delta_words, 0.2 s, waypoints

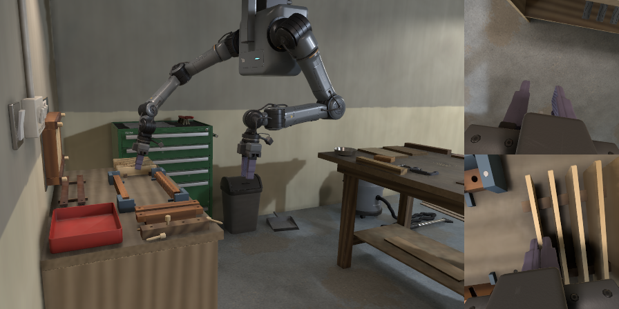R -461 410 1689, -23 97 -10, -41 0 91, 5. L 62 332 1272, -8 99 -7, -39 4 92, 35. Base. Camera 458, 0 20 98, 100 -2 0

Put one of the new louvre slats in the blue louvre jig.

R up 2 close 5 B500500500
